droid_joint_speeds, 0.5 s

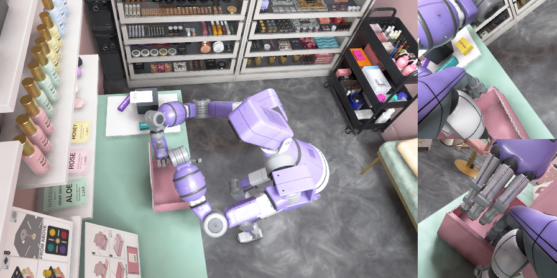R joints 91 32 -38 85 89 -97 -53, 540 -121 879, 0 0 -100, -10 100 0, 32, tips 15 23 124, 21 70 126, 4 71 125, -13 70 122. L joints 107 16 -58 96 83 -93 -18, 476 -48 931, 2 19 -98, 4 98 19, 96, tips 15 8 124, 21 -104 125, 4 -105 125, -12 -102 122. Torso joints 320. Base. Camera 566 588 2180, -17 -51 -84, -98 18 8

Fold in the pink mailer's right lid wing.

[0.00, 0.13, 0.24, 0.03, 0.22, -0.03, 0.06, 0.66, 0.000, 0.000, 0.000, 0.000, 0.000, 0.000, 0.000, 0.000, 0.000, 0.000, 0.000, 0.000, -0.39, 0.49, 0.30, 0.16, 0.16, 0.27, -0.50, 0.00, 0.000, 0.000, 0.000, 0.000, -0.004, 0.000, 0.000, 0.003, 0.001, 0.000, -0.008, 0.000, 0.000, 0.000, 0.000, 0.000]
